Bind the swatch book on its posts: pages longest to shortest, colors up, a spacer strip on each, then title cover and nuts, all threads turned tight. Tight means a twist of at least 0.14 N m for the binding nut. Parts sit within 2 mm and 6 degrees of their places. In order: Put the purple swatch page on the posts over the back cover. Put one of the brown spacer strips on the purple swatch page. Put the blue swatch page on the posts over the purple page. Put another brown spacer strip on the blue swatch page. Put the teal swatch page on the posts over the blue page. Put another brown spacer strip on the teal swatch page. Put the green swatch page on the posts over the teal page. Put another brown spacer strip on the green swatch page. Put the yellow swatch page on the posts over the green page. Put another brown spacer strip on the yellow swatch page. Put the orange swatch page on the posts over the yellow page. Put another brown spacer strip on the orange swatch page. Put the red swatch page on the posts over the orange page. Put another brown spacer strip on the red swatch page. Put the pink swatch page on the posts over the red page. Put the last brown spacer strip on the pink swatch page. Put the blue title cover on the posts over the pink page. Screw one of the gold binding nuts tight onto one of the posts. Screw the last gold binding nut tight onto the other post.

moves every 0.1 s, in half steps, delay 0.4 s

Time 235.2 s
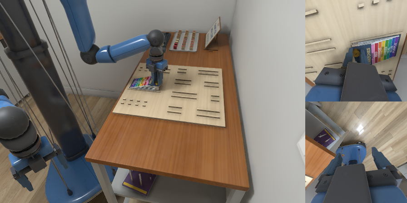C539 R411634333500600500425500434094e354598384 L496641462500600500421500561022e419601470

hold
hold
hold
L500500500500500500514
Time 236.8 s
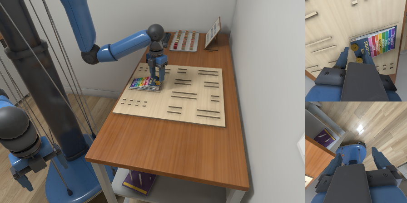C539 R411634333500600500425500434094e354598384 L497636468500600500424500565060e421601470

L514496605
L513496601
L511496587
L510498571
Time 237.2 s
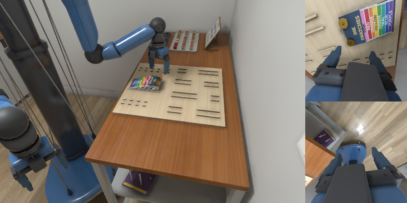C539 R411634333500600500425500434094e354598384 L499635486500600499424501565094e424601471

L506498546
L502498522
L501498508
hold
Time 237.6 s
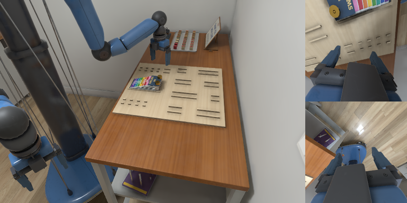C539 R412634333500600500425500434094e354598384 L502634508500600499424501566094e433600476

L500500500
hold
hold
hold
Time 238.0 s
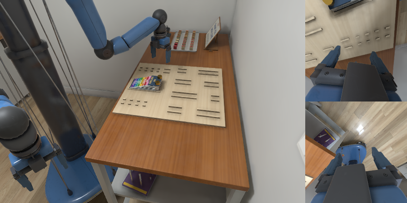C539 R411634333500600500425500434094e354598384 L502634511500600500424500565094e434600477

hold
hold
hold
hold
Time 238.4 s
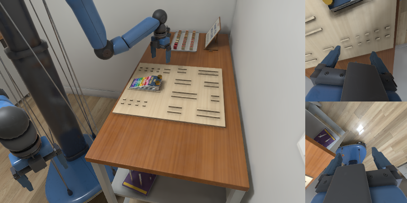C539 R412634333500600500425500434094e354598384 L502634511500600500424500565094e434600477

hold
hold
hold
hold
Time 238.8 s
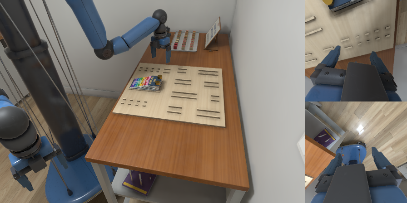C539 R411634333500600500425500434094e354598384 L502634511500600500424500565094e434600477

done
